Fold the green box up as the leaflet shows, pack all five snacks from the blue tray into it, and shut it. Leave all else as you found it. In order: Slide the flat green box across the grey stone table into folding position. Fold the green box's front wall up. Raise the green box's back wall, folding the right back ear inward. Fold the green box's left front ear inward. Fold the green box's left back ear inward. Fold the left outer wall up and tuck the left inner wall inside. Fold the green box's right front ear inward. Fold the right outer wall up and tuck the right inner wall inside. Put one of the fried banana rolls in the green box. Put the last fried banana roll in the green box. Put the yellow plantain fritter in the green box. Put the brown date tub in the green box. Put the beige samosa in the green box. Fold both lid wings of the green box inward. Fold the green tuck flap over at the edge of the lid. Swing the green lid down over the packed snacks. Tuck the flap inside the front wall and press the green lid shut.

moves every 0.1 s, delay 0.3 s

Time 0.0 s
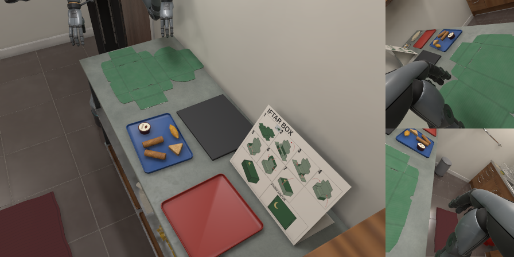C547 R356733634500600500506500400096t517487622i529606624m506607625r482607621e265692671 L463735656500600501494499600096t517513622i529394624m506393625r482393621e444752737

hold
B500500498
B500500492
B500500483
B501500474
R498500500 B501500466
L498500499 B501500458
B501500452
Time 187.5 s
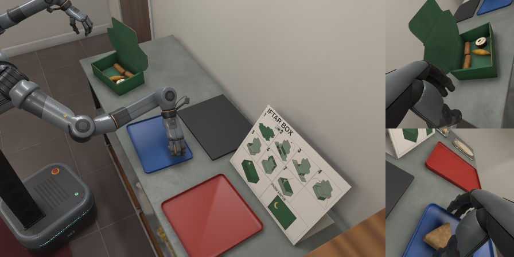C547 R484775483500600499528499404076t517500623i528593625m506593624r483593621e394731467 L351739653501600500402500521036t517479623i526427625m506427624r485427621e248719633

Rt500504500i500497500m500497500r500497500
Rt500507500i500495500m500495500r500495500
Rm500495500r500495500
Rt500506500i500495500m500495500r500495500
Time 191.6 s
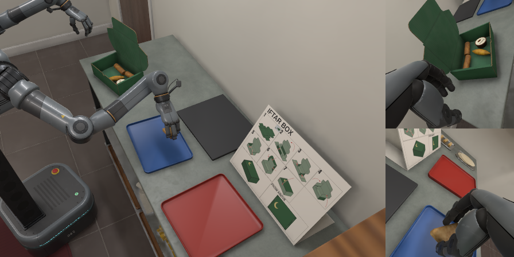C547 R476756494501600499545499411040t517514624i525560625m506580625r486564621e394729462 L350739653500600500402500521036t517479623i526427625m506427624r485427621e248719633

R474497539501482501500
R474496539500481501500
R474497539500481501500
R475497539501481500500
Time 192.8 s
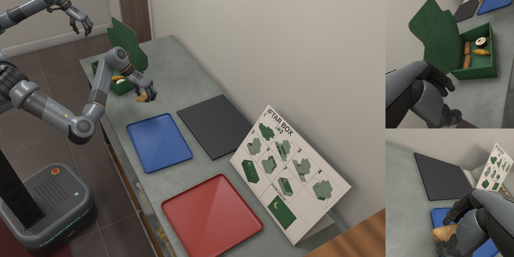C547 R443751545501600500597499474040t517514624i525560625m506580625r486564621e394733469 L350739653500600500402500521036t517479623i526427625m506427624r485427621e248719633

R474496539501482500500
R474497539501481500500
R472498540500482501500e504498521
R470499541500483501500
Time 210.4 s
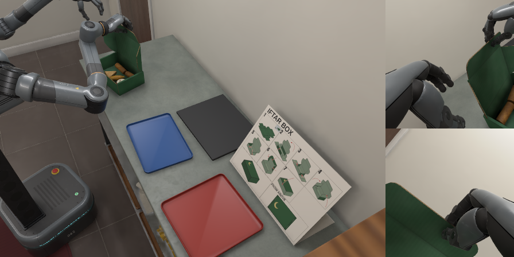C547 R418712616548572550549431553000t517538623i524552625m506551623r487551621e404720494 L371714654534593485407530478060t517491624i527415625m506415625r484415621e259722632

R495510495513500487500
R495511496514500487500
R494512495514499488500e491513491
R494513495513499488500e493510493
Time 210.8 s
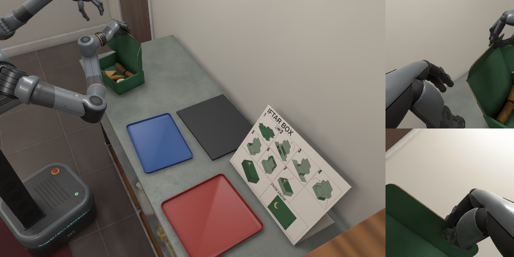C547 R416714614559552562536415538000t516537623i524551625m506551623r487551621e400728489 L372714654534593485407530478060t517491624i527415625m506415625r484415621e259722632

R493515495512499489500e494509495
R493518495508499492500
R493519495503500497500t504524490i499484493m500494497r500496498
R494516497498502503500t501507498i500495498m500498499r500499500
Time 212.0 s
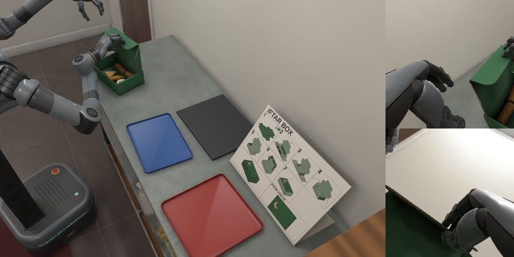C547 R410726609567542561531409529008t516533623i524557626m506557624r487555622e393738486 L372714654534593485407530478060t517491624i527415625m506415625r484415621e259722632

R500510500495500505500t500498500i501512497m500511499r500503498
R501512501494500506500i500500501m500506500r500497500e501499501
R502515502493500507500t500501500i499494502m500501500r500496500e501499502
R505517504494500507500i499493502m500498500r500495500e500500503
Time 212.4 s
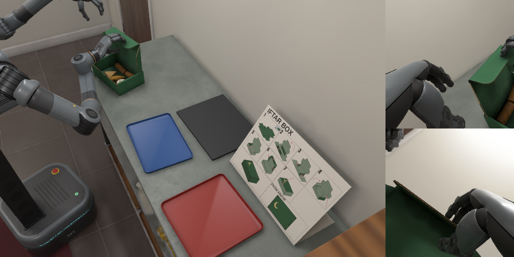C547 R409730609563551558537414535042t517520623i527579622m506578624r485576621e393739485 L372714654534593485407530478060t517491624i527415625m506415625r484415621e259722632

R506516506496500505500i499493501m500496501r500495500e499501504
R505511504i499491500m500494501r500498500
Ri499490500m500494501r500501500
Ri499491499r500501500
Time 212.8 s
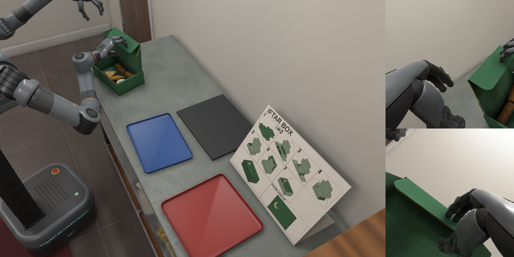C547 R410735610559560554544420541041t517521623i526578625m506578624r485572621e393739486 L372714654534593485407530478060t517491624i527415625m506415625r484415621e259722632

Rm500497500
hold
hold
L501500500
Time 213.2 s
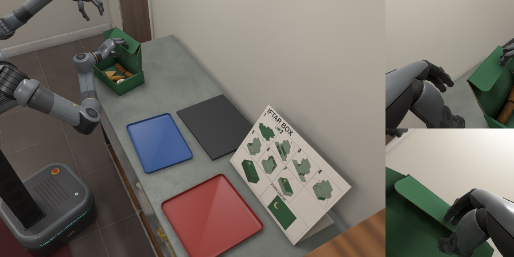C547 R410736610558560554544420541034t517521623i526570625m506573625r485572621e393739486 L372714654534593485407530478060t517491624i527415625m506415625r484415621e259722632

Ri500499499
hold
L501501500
Ri500503501
hold
R499496498
R494486494i500502500m500498499
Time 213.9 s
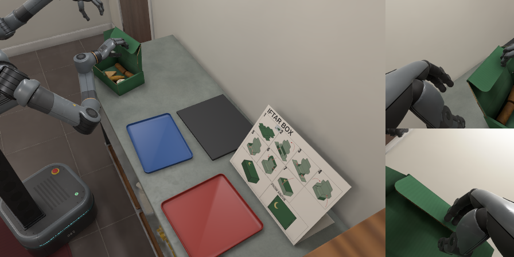C547 R410736610558561554544420541033t517521623i526569624m506573625r485572621e393739486 L372715654534593485407530478060t517491624i527415625m506415625r484415621e259722632

R493478493499500501500
R495475495498500502500m500499500r500501500
R499471499497500503500t500494500i501506500m500506500r499506500e508490508
R502468502496501504500t500488500i501512500m500513500r499512500e511486513
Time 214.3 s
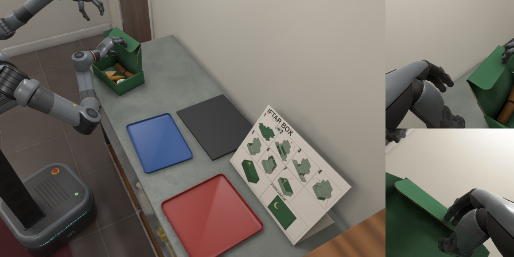C547 R408731608558561554545421542034t517521623i526572625m506572624r485572621e393738486 L372715654534593485407530478060t517491624i527415625m506415625r484415621e259722632

R509468501494498506500t500488500i501511500m500513500r499511500
R516473496492494510500
R521481490492490511500t500497500 L508499496
R525490485492487510500i500501500 L522499492
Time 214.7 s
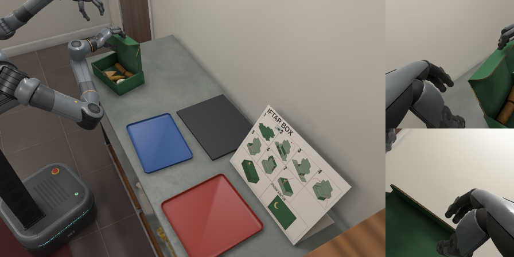C547 R409718608553568550549427547054t517512623i527582625m506583624r484582621e397733490 L372715654534593485407530478060t517491624i527415625m506415625r484415621e259722632

R527497483493486510500 L531500490
R528499483493485511500 L534500490
R526499484493485511500e507464471 L524500493
R525498484493486510500m500499500 L510499497
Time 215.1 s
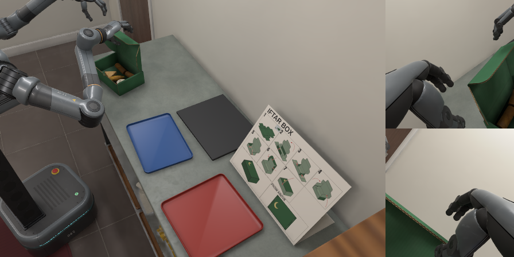C547 R419714602533581549549441564060t517508623i527585625m506586624r484585621e402723479 L380715651533593485407530478060t517491624i527415625m506415625r484415621e266721632

R525498484493486510500
R526498484493486511500
R528498484493486511500
R528498484493486511500
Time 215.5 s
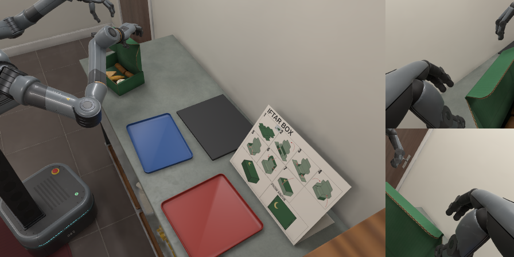C547 R429713595510589544541456580060t517508623i527585625m506585624r484585621e404707468 L386714649533593485407530478060t517491624i527415625m506415625r484415621e271720632

R518498489495489508500
R506499496498495504500
R500500499 L499500500
hold
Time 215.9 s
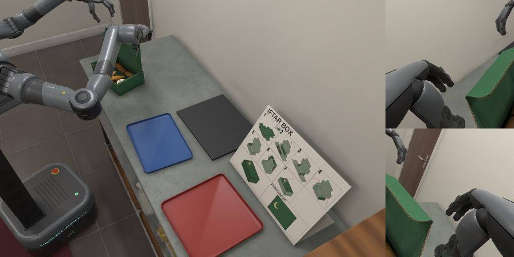C547 R439712589490593537531468589060t517508623i527585625m506585624r484585621e405700468 L386714650534593485407530478060t517491624i527415625m506415625r484415621e271720632

hold
hold
hold
R500501499
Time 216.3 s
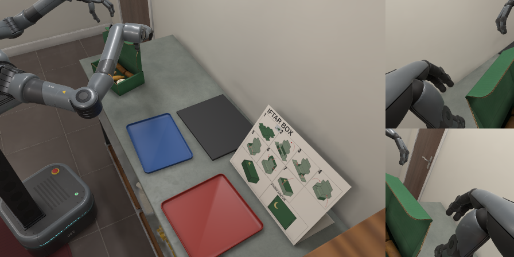C547 R439712589488593536529469590060t517508623i527585625m506585624r484585621e406700469 L386715650534593485407530478060t517491624i527415625m506415625r484415621e271720632

hold
hold
hold
R499517509 L500517501
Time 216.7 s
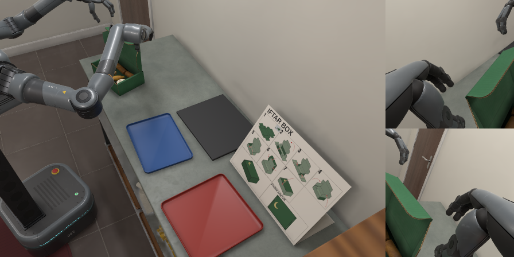C547 R439712589488593536529469590060t517508623i527585625m506585624r484585621e406700469 L386715650534593485407530478060t517491624i527415625m506415625r484415621e271720632

R498533516 L501534501
R499538513 L501539501
R499533506 L501533499
R493524505 L504521491
R486516507 L509511482
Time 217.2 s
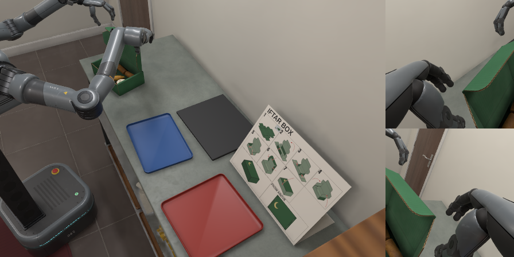C547 R439721593488593535529469590060t517508623i527585625m506585624r484585621e406705472 L386724650534593485407530478060t517491624i527415625m506415625r484415621e269725630

R482507511 L511504479
R481503513 L511501480
R479501513 L509501480500500499500
R479501509502500499500 L504503479501500498500t500499500
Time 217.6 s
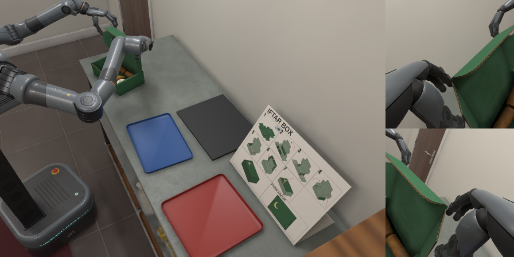C547 R435731596488593535529469590060t517508623i527585625m506585624r484585621e405709473 L389732645534593485407530478060t517492624i527415625m506415625r484415621e270729627

R480504499504500496500 L494505481503500496500
R481508489505500494500 L486508482505500494500
R482510484506500494500t501502500 L483511483506500493500
R482512484507499493500 L483513484506500493500t502498500
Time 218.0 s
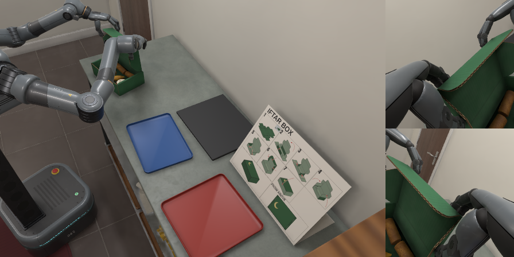C547 R427732600489592537529467590061t516507623i527585625m506585624r484585621e405711472 L392733637536592486408532479061t516492623i527415625m506415625r484415621e269733625

R483515486507499492500 L485516485507501492500
R485518488508500492500t502501500 L487518487508501492500
R485520489508500492500 L487520488508500492500
R486520489508499492500t502501501i500499500 L488520488507500492500i500502500
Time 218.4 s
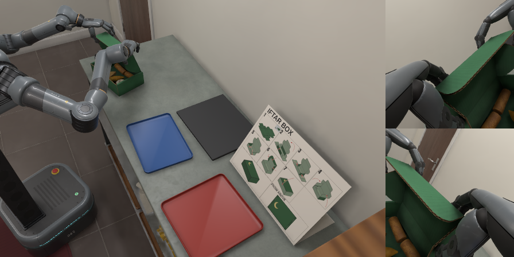C547 R420736594499589545525456587060t516508623i527586625m506585624r484585621e400716461 L385737630545589495412544482060t516492623i527414625m506415625r484415621e258741620

R487521489507500492500 L489521489507500492500
R488521490506500493500i500498500 L490520490506500493500
R493514494504500496500 L493512494503500496500t502500501
Rt501500500i500498500r500499500 L498505498501500499500
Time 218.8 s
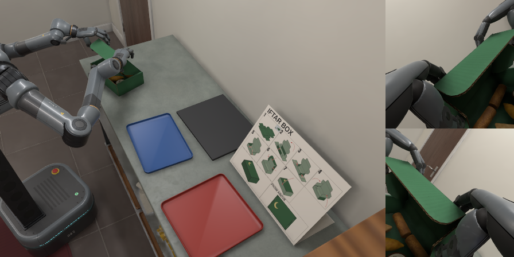C547 R415743590508583554519445581060t517509623i527586625m506585624r484585621e393725455 L381744626554584504417554487060t517491623i527414625m506415625r484415621e251748614

Rt500503499i500497500m500499500r500495500
Lt501499500
R502500499
R506495496i500497500m500499500r500497500 L499500501
